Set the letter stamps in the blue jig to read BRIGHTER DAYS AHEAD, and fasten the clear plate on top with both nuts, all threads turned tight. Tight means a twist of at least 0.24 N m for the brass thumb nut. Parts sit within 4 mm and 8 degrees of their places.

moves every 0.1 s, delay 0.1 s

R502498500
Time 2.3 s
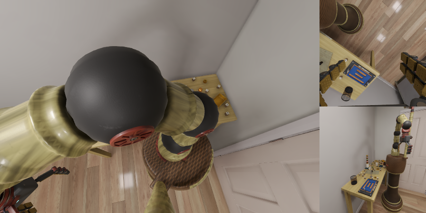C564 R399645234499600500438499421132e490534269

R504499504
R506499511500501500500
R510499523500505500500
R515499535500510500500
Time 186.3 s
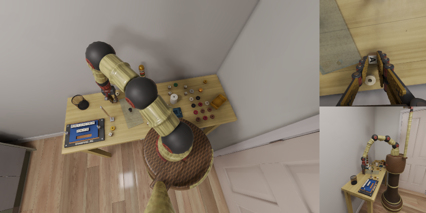C565 R403756387499600500400499492022e445598348

hold
R501491499
R500481499
R497465495500505500500
R494455490500510500500
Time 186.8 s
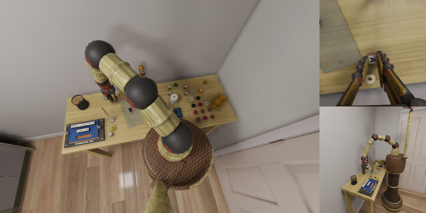C565 R402751387499600500400499492021e446592346

R488449481500515500500
R482452473500518499500
R476456468500520499500
R473460465499521499500
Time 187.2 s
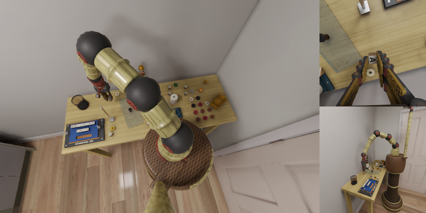C565 R396732378499600501401499514021e446577336

R471465462499520500500
R471470460499520500500
R470476457500520500500
R468480456500520500500
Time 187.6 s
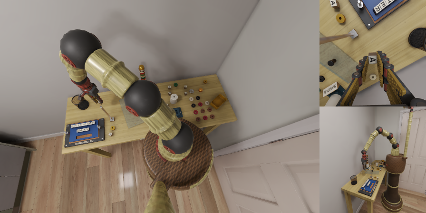C565 R384719363500600501409500542021e443570324

R467486455500520500500
R467491454499521501500
R467497454499521501500
R466501455500520501500
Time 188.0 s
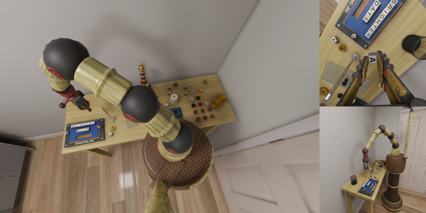C565 R370714344500600501426499567021e437570313

R467506455500520501500
R468510455500520501500
R470518456500520501500
R472524459500520501500
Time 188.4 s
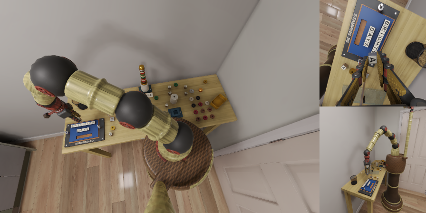C565 R356718326500600501447499585021e429577303

R475532462500520501500
R479536467500520501500
R486538476500516501500
R493535486499512501500
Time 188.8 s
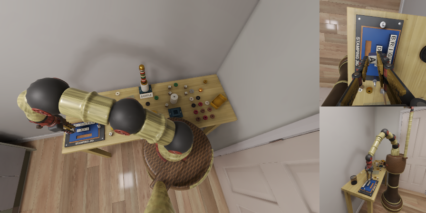C564 R345732311501600501473499596021e420591296

R499526495
R502515500
R503505501500500501500
hold
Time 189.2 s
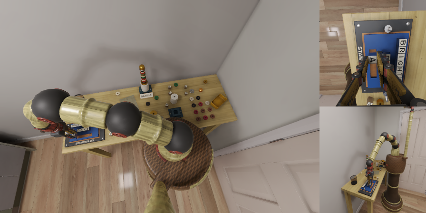C565 R344742308501600500480500598021e418598296

hold
R501499500
hold
R501505501
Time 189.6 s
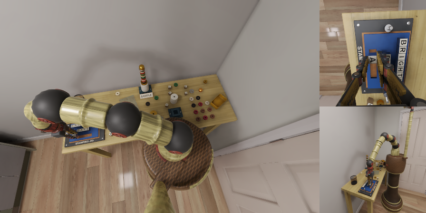C564 R344742308500600501480499598021e417598296

R501510501
R501513500
R500511500
R501508499
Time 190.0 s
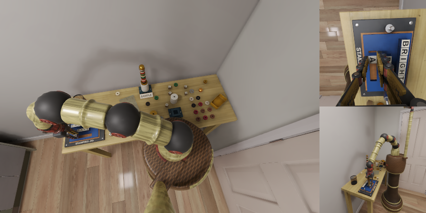C565 R343747308501600501480500598021e416603296

R502506500
R501504500
R501505500
hold
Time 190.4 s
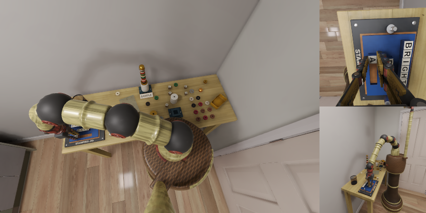C565 R343750308501600501480499598021e415605296

R501500500
hold
hold
R501500500500500501510
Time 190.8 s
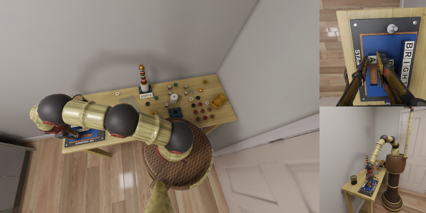C565 R343751308501600501481500598021e415606296

R501500500500500501507
hold
hold
hold
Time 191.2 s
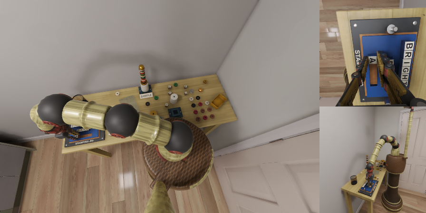C565 R343751308500600501481500598029e415606296

hold
R503493500
R503487500
R502475501500499500500
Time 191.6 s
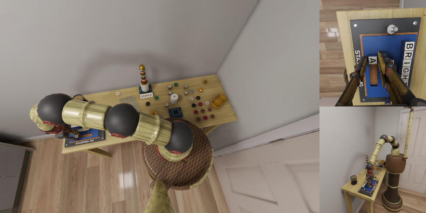C565 R344750308500600501481499598029e416604296

R503460501500498500500
R509450502500493500500
R517446504500487500500
R527448507500482499500
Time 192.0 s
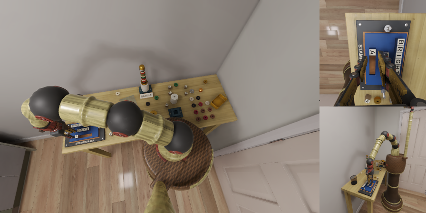C565 R346735309499600501474499597029e420593296

R535451509500480499500
R541457511500479499500
R544461513500479499500
R547465515499479499500
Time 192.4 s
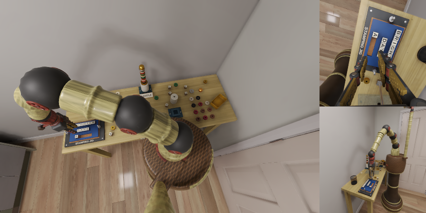C565 R361714313499600501445498583029e434569297

R549468516499480499500
R550471517500480499500
R552474517500479499500e528471508
R553478518500479499500
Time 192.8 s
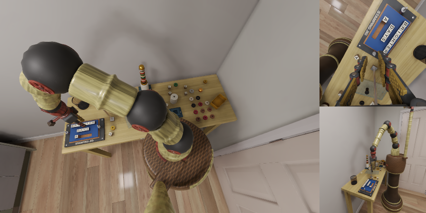C565 R381703320498600501423498564029e448554300

R554482520500479499500
R554485521500480499500
R556488521500480498500
R555490521500479499500
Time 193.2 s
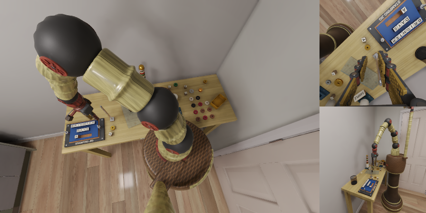C565 R402697328498600501408498540029e462544303

R555494521500479499500
R555497522500480499500
R556499523500480499500
R555501524500479499500
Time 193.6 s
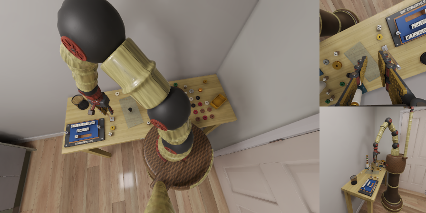C565 R421695335498600500401498515029e471540305

R555503523500479499500
R555504523500480499500
R555505523500480499500
R555505524501479499500
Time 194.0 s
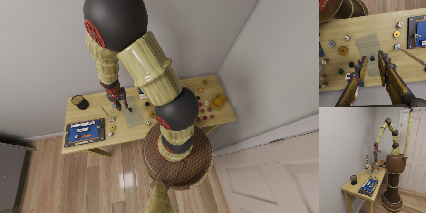C565 R445697346498600499402498482029e484537311

R554505524501479499500
R554506523501480499500
R554508523500480499500
R554511523500479499500
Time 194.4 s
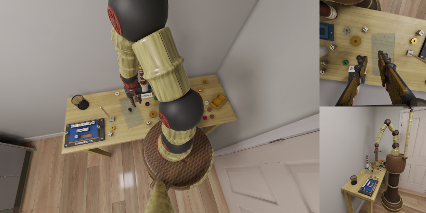C565 R467700355498600499411498454029e493538317

R553514524501479499500e516508529
R551518523501480499500
R549522522501480499500
R547526522501479499500
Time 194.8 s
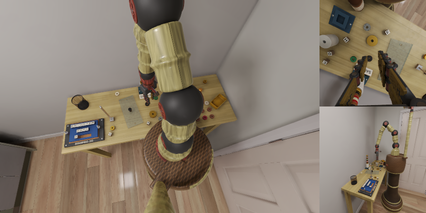C565 R487708365499600499428498431029e501542329

R546530520501479499500
R543534519501480500500
R539538518501480500500
R533543516501480499500
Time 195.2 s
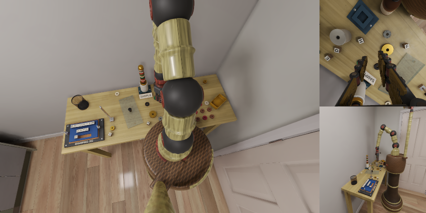C565 R504722373498600499451498413029e510553345

R528548513501480499500
R520548509501484499500
R512544505501489499500
R505535501501494499500
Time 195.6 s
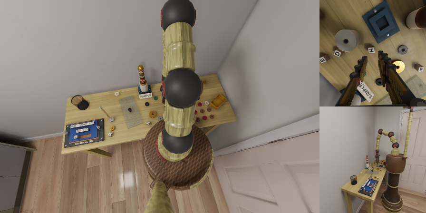C565 R513741377499600498472498404029e514569359

R502524499
R501512499
hold
R500500498
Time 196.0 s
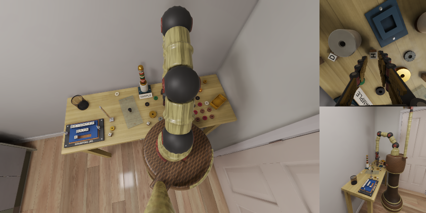C565 R514748377500600499474499403029e515576363

hold
hold
hold
hold
hold
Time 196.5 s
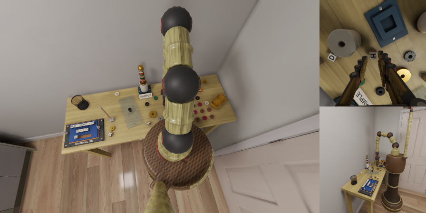C565 R513748377500600499474499403029e514576363

R500498498
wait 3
R500504498
R500510498
R500514498
R500513499
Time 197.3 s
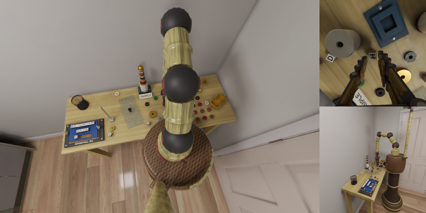C565 R513751378500600499474499403029e514579365

R500511498
R500507498
R500503498
hold
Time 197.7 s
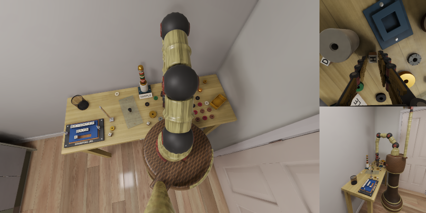C565 R513756377500600499474499403029e514583367

hold
R501498498500500501485
hold
R500499499
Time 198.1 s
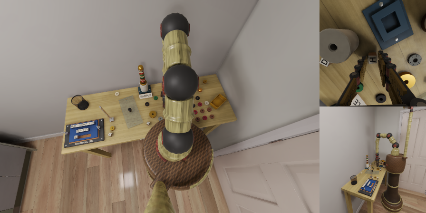C565 R513756377500600499474499403029e514583367

hold
hold
hold
hold
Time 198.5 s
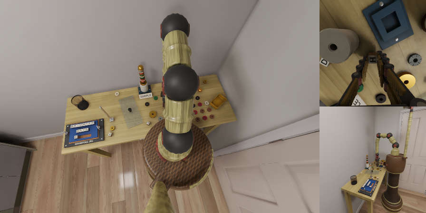C565 R513756377500600499474499403022e514583366

hold
hold
hold
hold
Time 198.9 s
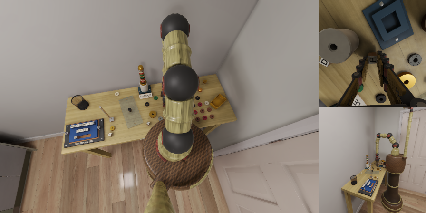C565 R513756377500600499474499403021e514583366

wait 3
R501498498
hold
hold
R500498497
hold
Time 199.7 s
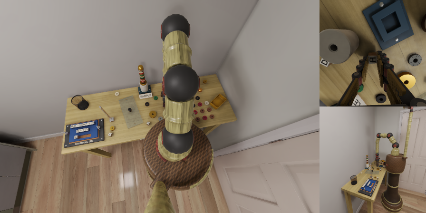C565 R513756377500600499474499403021e514583365

R500497498
R500491498e499494500
R500482499e499484500
R498467498501503500500e497470496
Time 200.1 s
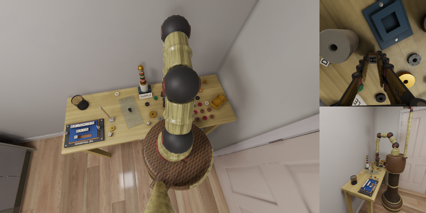C565 R513755377500600499474499403021e515582364

R494454496500507500500
R486447492500512500500
R479448489500517500500
R472452486499520500500
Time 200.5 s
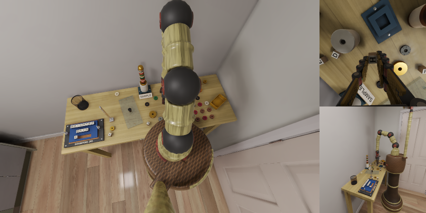C565 R509736375499600500462500407021e510562354

R468455485499520500500
R464458484499520500500
R462461482499520500500
R459464480499521500500
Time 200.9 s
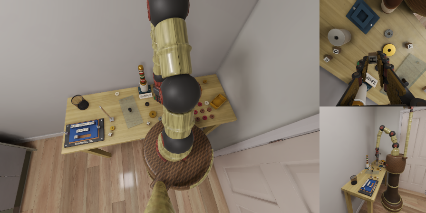C565 R496718370500600500438500422021e502548339

R457467479500521501500
R455471479500521501500
R454474478499520501500
R453476478499520501500
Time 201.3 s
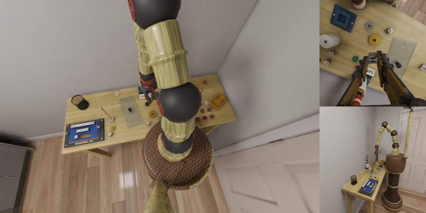C565 R479706362500600501418500443021e495539324

R452479477499520501500
R450482477500521501500
R450485476499521500500
R450487476499521501500
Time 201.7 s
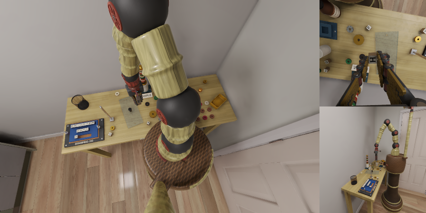C565 R459698353500600501405500469021e488536314

R449489476499520501500
R449490477500520501500
R449491477500520501500
R449492477500521501500
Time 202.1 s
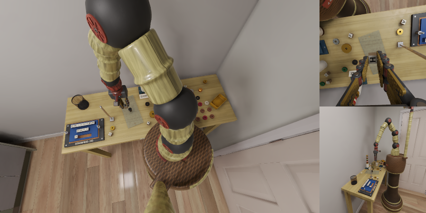C565 R438694344500600501400500497021e480536308

R449494477499521501500
R449497477499521501500
R449499477500520501500
R449501478500520501500
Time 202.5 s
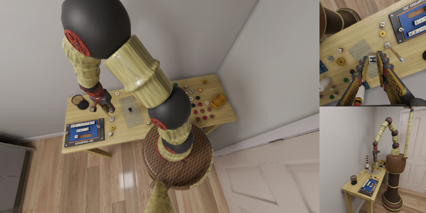C565 R417692335500600501403500526021e470539304

R449504478500520501500
R449508478500521501500
R450511479500521501500
R451515480500521502500
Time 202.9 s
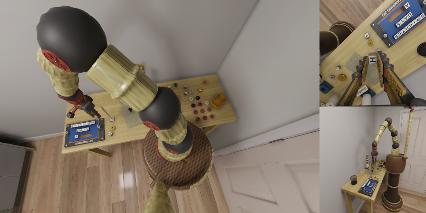C565 R398694327501600501413500549021e461544302

R452518480500520502500
R453522481500520501500
R455525483500520501500
R457530484500521501500
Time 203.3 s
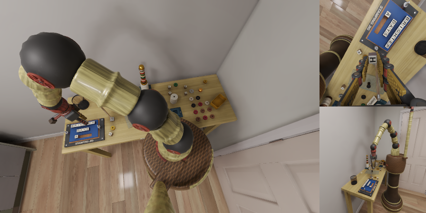C565 R376703318501600501433500574021e443558299

R459533485500521502500
R461536486500520502500
R464539487500520502500
R469543489500520501500
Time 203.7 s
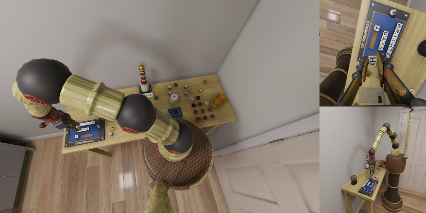C565 R359717312501600501457500590021e429574297

R475546492500519501500
R484545495500514501500
R492539498500509502500
R499528499
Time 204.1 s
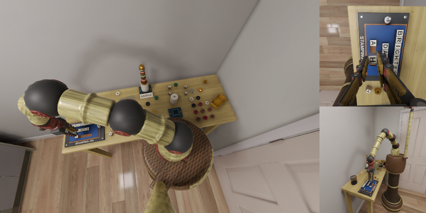C565 R350735309501600500479500598021e421591297

R502516500
R503507500
hold
hold
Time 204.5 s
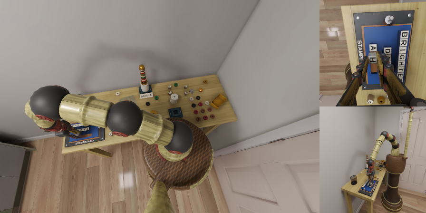C565 R349742309500600500481500598021e419594297

hold
hold
hold
R503498502
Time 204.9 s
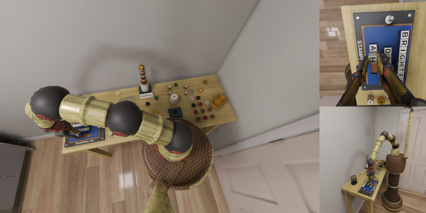C565 R349742309500600500481500598021e419594297

hold
hold
hold
R501504500
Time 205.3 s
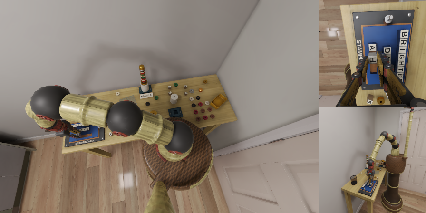C565 R349742309500600500481500598021e419594297

R501510500
R502514500
R501511501
R501508501
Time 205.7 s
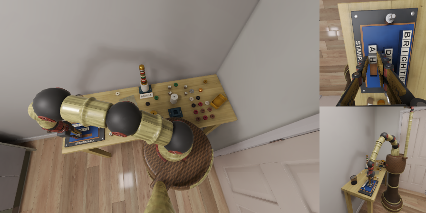C565 R349748309500600500481500598021e418598297

R501505500
R502505500
R502505500
R501503500
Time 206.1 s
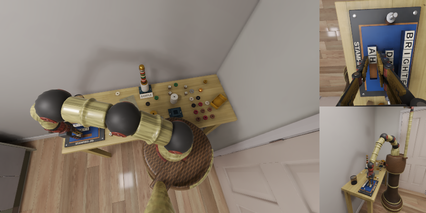C565 R349750309500600500481500598021e417600297

hold
hold
R502500500500501500510
R502500500500501500507
hold
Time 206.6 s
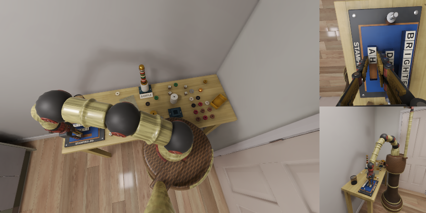C565 R349751310500600501482500598021e416601297

hold
R502496500
R502490500
R503482500
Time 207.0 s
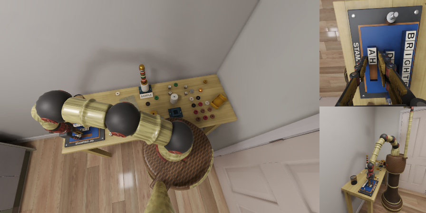C565 R349751309500600500482500598029e417601297

R506470501
R513460502
R528460503
R544467505
